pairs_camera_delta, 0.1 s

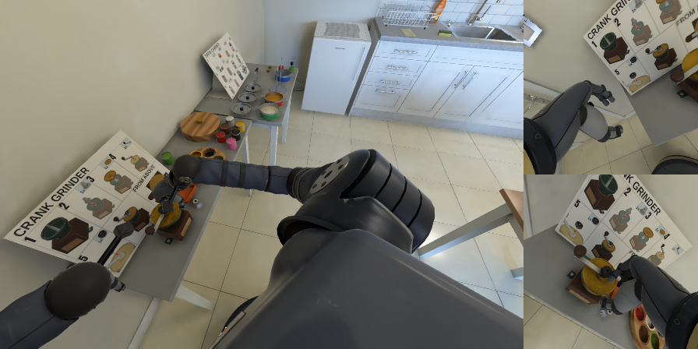R -297 104 662, 0 62 79, -99 -12 9, 21, tips 15 20 124, 16 68 124, 6 44 74, -10 41 66, -21 39 59. L -367 260 471, 0 62 78, 97 19 -15, 50, tips 15 -14 124, 24 -79 125, 6 -80 125, -10 -40 66, -21 -39 60. Base. Camera 731, 0 -62 -78

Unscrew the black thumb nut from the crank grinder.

R: position x=-23 y=+5 z=-3 rotation rx=+0.0 ry=+0.0 rz=-0.1 grip=+2 thumb thumb_x=+1 thumb_y=+0 thumb_z=+0 index index_x=-1 index_y=+5 index_z=+1 middle middle_x=+0 middle_y=+0 middle_z=+0 ring ring_x=+0 ring_y=+0 ring_z=+0 little little_x=+0 little_y=+0 little_z=+0 | L: position x=-1 y=+1 z=+0 rotation rx=+0.0 ry=+0.1 rz=+0.0 grip=-1 thumb thumb_x=+0 thumb_y=+0 thumb_z=+0 index index_x=+0 index_y=+0 index_z=+0 middle middle_x=+1 middle_y=+0 middle_z=+0 ring ring_x=+0 ring_y=-1 ring_z=+0 little little_x=+0 little_y=+0 little_z=+1 | base forward=+0 left=+0 turn_left=+0.0
